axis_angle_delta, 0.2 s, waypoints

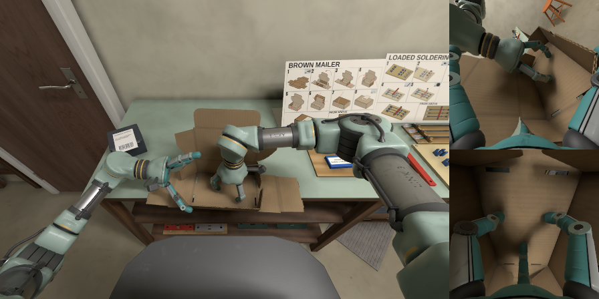R 442 -22 868, 0 0 -100, -86 51 0, 74, tips 0 -45 147, 38 23 147, -40 21 147. L 437 84 958, 0 -99 -17, -84 9 -54, 142, tips 0 106 129, 89 -52 134, -96 -54 129. Base. Head 0 49. Camera 103 2 1460, 66 0 -75, 0 -100 0

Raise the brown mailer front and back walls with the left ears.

right position: -0.3 0.0 -1.0; rotation: -0.96 -0.27 -0.02 0.3; gripper: 7.2; thumb: 0.0 0.0 0.0; index: -0.6 0.0 0.1; middle: 0.1 0.7 0.1
left position: 0.0 0.3 0.2; rotation: -0.39 -0.27 -0.88 0.4; thumb: 0.0 -0.1 0.1; index: -0.1 0.0 0.1; middle: 0.6 0.2 0.5
base: 0.0 0.0 0.0
